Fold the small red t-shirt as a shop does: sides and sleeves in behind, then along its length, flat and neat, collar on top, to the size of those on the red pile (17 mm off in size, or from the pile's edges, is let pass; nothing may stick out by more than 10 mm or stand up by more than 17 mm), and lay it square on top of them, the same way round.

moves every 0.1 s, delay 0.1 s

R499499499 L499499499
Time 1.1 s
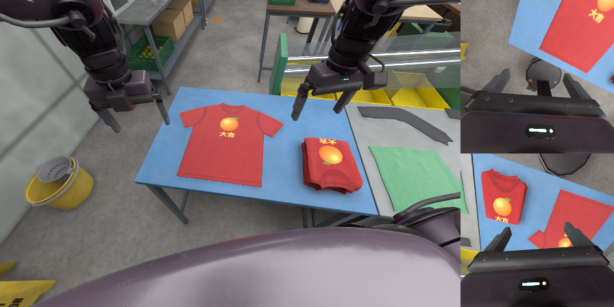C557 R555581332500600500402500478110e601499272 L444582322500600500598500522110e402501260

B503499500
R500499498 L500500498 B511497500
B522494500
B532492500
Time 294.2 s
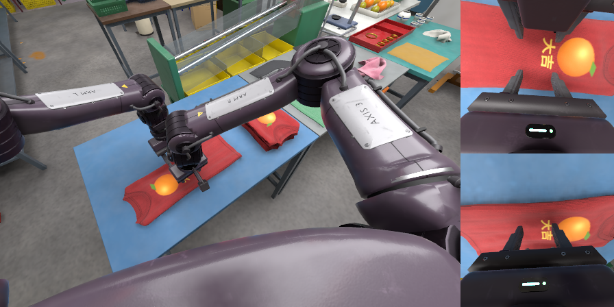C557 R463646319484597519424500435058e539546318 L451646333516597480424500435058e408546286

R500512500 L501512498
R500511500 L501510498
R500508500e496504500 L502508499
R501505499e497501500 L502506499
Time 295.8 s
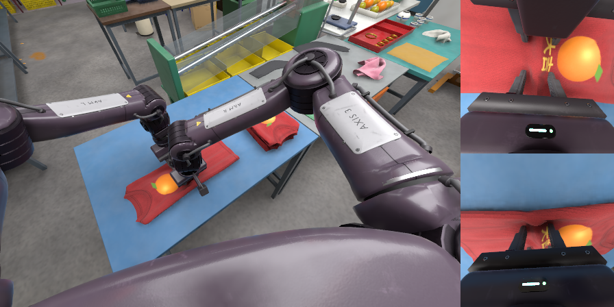C557 R461651319483596520424500435040e537549318 L450651332517597481424500435040e408549286

R499502497500500500496 L497503496500500500497
R498502497
R498502497499500500497 L498503496500500501496
L497503496
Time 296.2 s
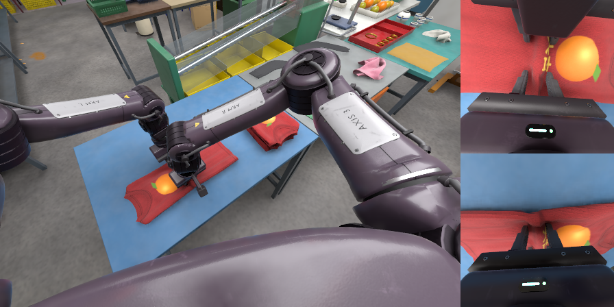C557 R460651318483596520424500435034e536549317 L449651331517597481424500435033e407549285

R499502497500500500496 L498503497499500500496
L498503496
R499502497500500500496 L498503496500500500497
R499502497 L497503496
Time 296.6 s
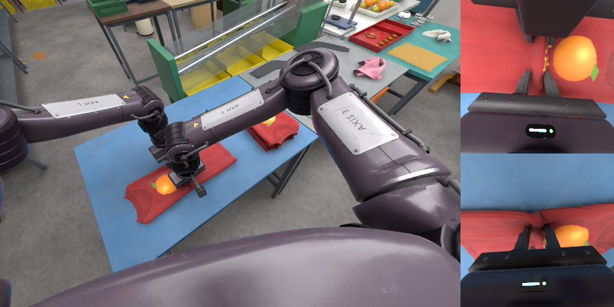C557 R460651317483596520424500435026e535549317 L448651331517597481424500435026e406549285

R499502497500500500496 L497503496500500500496
R499502497
R499502497499500499497 L498503497499500500496
R498502497 L497503496
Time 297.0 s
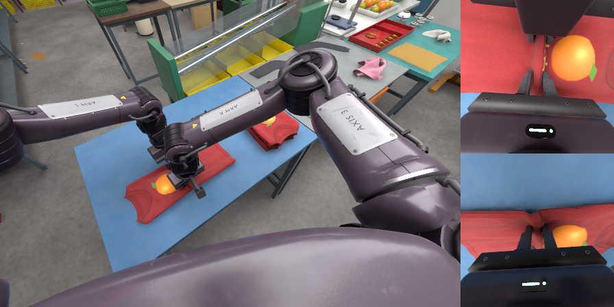C557 R459651317483597520424500435019e535549317 L448651331517597480424501435019e405549285

R499502497500500500490 L497503496500500501490
R499502497500500500490 L497503496500500501491
R499502497500500500495 L499503497500500500495
R499502497500500500495 L498503497500500500495
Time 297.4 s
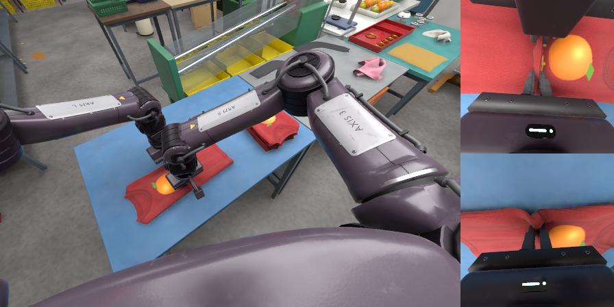C557 R458651316484597520424500436006e534550317 L447651330517597481424501435009e405549284

R499502497 L498503496500500500495
R499502497 L497503496
R498502497 L498503496
L498503496499500501500
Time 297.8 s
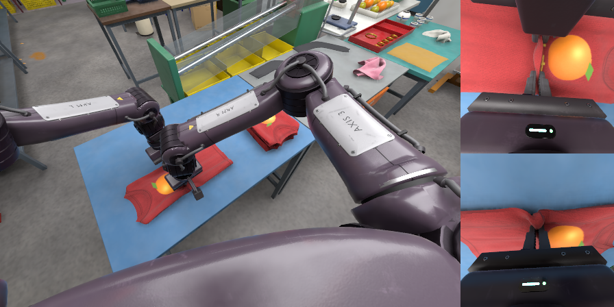C557 R458651316484597520424501435006e533550317 L446651329517597481424501435006e403549283

hold
R500502498
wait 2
R500500498 L499501497
R500498498 L499499497
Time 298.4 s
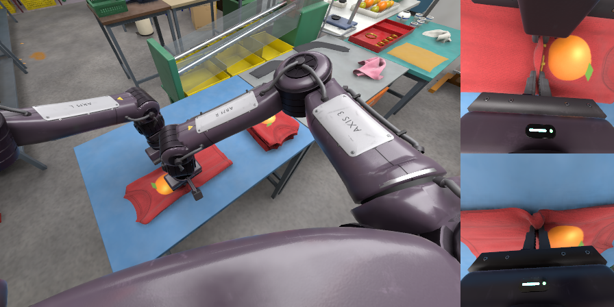C557 R458651315484597520424500435006e533550316 L446651329517597481424500435006e404549284

R501495499 L499495498
R501491499 L500491498
R501487499 L501488498e500491501
R501485499 L501485499
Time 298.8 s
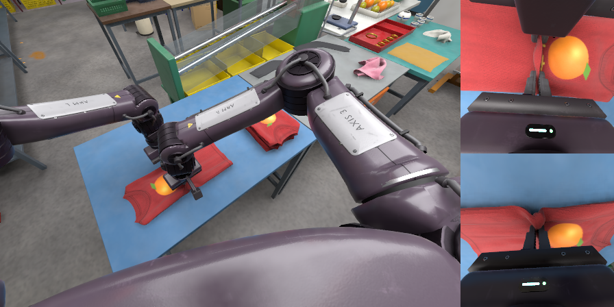C557 R458648315484597520424500435006e534548316 L446648328517597480424500435006e403546283

R501483499 L501483499
R502483499 L501482499
R501481499e504489500 L501481499
R501480499e501487499 L501480499
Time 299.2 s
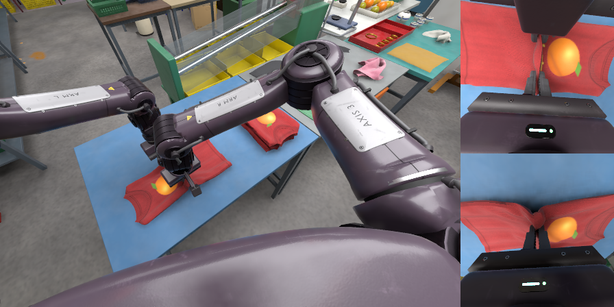C557 R458640315483597520424500436006e535544316 L446640329517597480424500435006e402542282

R501480499 L501480499
R500480499 L501480499
R501481499 L501481499
R501482500 L501481499
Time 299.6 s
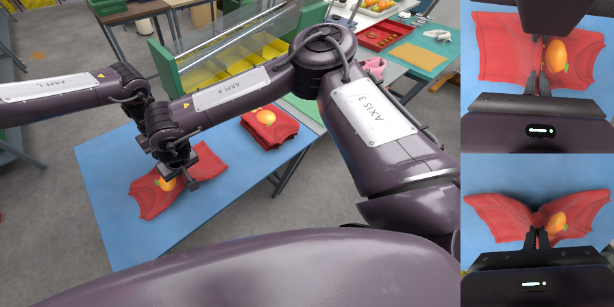C557 R458631315483597520424500435006e537538316 L446631329517597480424500435006e401538280

R502484499 L501483499e504486500
R501485499 L501485499e506483500
R501487499 L501487499e505487500
R502490499 L501490499
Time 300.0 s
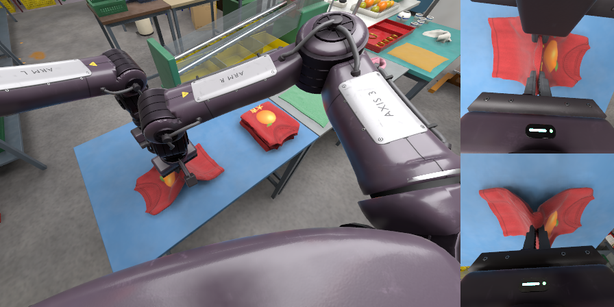C557 R458625315484597520424500435006e537535316 L446625329517597480424500435006e402531279

R501492499 L501493499
R500495499 L501495499
R501497499 L501496499
hold
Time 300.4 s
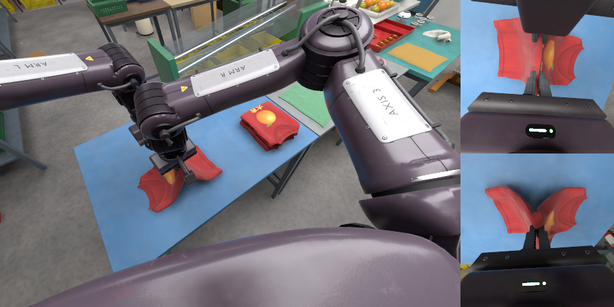C557 R458623315484597520424500435006e538534316 L446623329517597480424500435006e402530279

R501499499
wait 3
R501499499 L501499499
R501497499 L501497499
R501494499 L501494499
R502492499 L501492499
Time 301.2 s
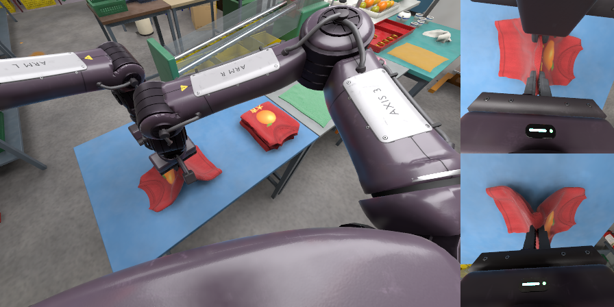C557 R458622315484597520424500435006e538534316 L446622329517597480424500435006e402530279

R502491499 L501491499
R501489499 L501489498e504490499
R501487499 L501487499e506487499
R501485499 L501485499e505489499
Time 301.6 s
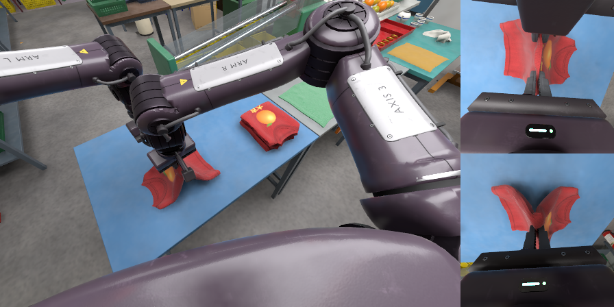C557 R458618315483597520424500435006e539531315 L446618328517597480424500435006e403526277

R501484499e503489498 L501484499
R501483500e502482495 L501483499
R501482499e502480494 L501482499
R501481499e502484495 L501481499e506488498
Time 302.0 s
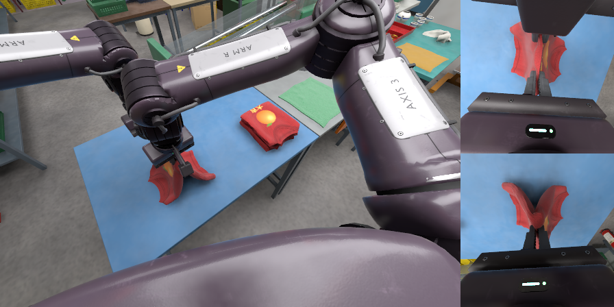C557 R458611315483597520424500435006e539524313 L446611328517597480424500435006e403522276

R501481499e503489496 L501481499e508484497
R502481499e503491497 L501481499e507486497
R501480499e503486494 L501480499e506489498
R501480499e502481491 L501480499e508487497
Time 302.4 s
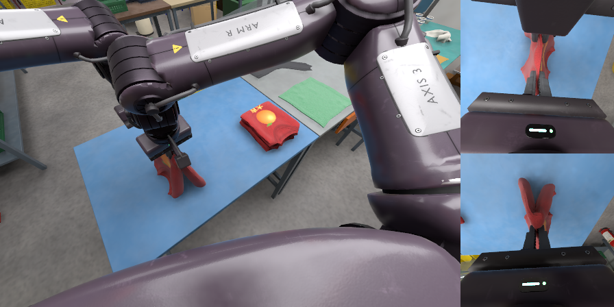C557 R458603315483597520424500435006e540518311 L446603329517597480424500435006e405515274

R501481499e502484492 L501481498e509484496
R501481498e502490495 L501481498e509486497
R501481499e503493497 L501481499
R501482500e502492496 L501482500
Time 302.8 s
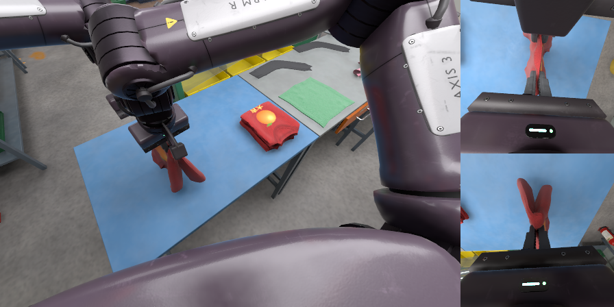C557 R458594315483597520424500435006e541512308 L446594328517597480424500435006e408509272

R502483500e503487493 L502483500500499500500e509490498
R503484499500499500500e504485491 L502484499e509488496
R503485499500497500500e505488493 L502485498500498500500e508491497
R504487500500496500500e506493496 L503487498500497500500
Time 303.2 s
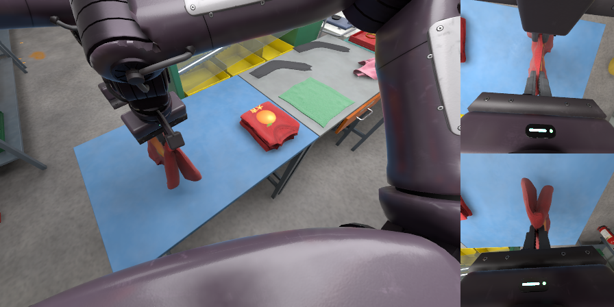C557 R458587315483597520425500434006e543506305 L446587329517597480424500435006e410504269

R505489502500496500500 L503489499500496500500
R506491502500495500500 L503491499500495500500
R507493502500494500500 L504492499500493500500
R508494502500493500500 L505494499500493500500
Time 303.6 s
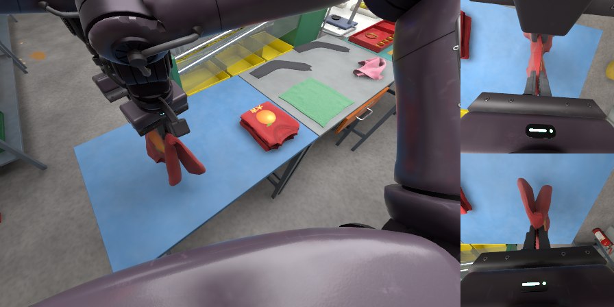C557 R460583316482597518430500429006e547505304 L447583329518597482429500429006e410503268

R508496502500492500500 L505497499500492500500
R509498502500492500500 L505498499500492500500
R509499503500491500500 L505499499500491500500e498501499
R509500504500491500500 L506500498500490500500e499498497
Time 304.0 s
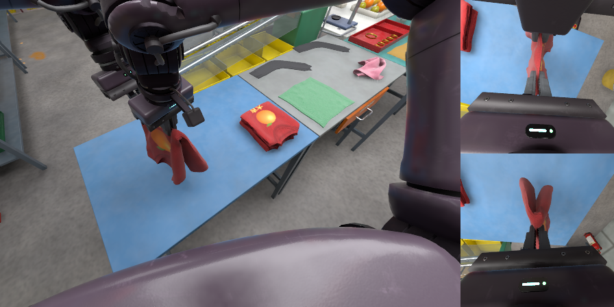C557 R463581318480597516439500421006e552505305 L449581329521597484438500421006e408504267

R510500504500490500500 L506499498500490500500
R510499504500489500500 L506499498501490500500
R510499504500489500500 L507500498500489500500
R510499504500489500500 L507500499500488500500
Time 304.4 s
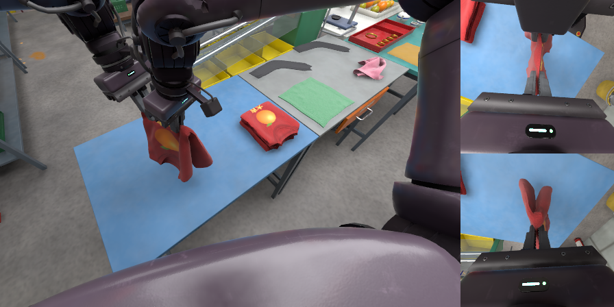C557 R467581320477597512452500412006e558506305 L451582328523597488451500413006e405505266

R510499505500489500500 L507499499500488500500
R511499505500488500500e511500499 L508499498500488500500
R511499505501488500500e510499498 L508499498500488500500
R510499504501488500500 L508499497500488500500
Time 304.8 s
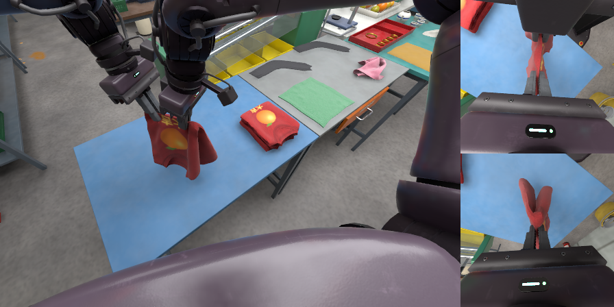C557 R471581323475597508468500405006e563506304 L454581328525597492468500405006e402507265

R510500505500488500500 L508499497500488500500
R509500506500488500500e508507503 L508500498500488500500
R509500505500488500500e507506503 L508500498500488500500
R509499505500489500500 L508499498500488500500
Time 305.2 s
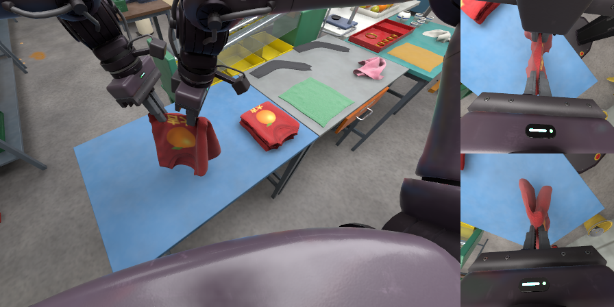C557 R475581326474597504486500401006e567508305 L458582328526597496486500401006e399509265

R509499505500489500500 L508499498500489500500
R509499504500489500500 L509499498501489500500
R508499505500489500500 L509499498501489500500
R508499505500489500500 L508499498500490500500
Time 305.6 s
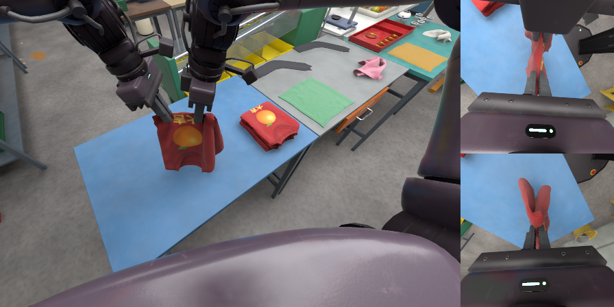C557 R479582328474597499503500400006e569508305 L461582327526597501504500400006e398511265

R507499504500490500500 L507500498500490500500
R507499504500490500500 L508500498500490500500
R506499504500491500500 L507499498500491500500
R506499503500492500500 L507499498500492500500
